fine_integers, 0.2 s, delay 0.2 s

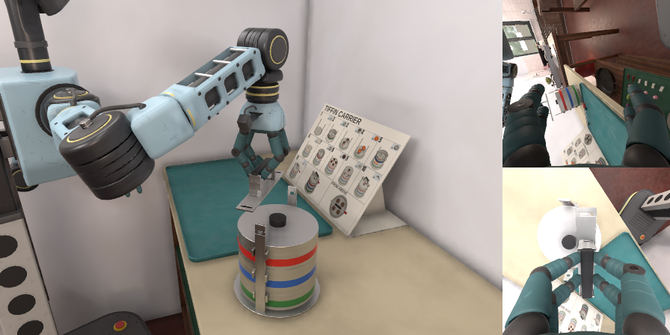R 332 -486 265, 1 2 -100, -51 86 2, 11, tips 19 -12 130, 19 15 130, -19 15 131, -19 -13 130. L 218 5 107, -20 -89 -42, 27 36 -89, 112, tips 19 66 131, 19 -66 131, -19 -66 131, -19 66 131. Base. Camera -61 -971 523, 56 74 -38, 79 -61 -1
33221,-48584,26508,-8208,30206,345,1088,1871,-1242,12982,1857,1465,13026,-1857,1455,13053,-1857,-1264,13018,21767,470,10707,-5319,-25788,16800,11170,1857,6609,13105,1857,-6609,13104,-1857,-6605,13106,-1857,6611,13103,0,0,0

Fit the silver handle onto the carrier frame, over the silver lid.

33352,-53339,26591,-7400,30444,187,0,1866,1395,11383,1857,-2423,10191,-1857,-2506,10200,-1857,2536,10198,21773,490,10697,-5320,-25775,16814,11170,1857,6609,13105,1857,-6611,13103,-1857,-6611,13103,-1857,6611,13103,-1,0,0
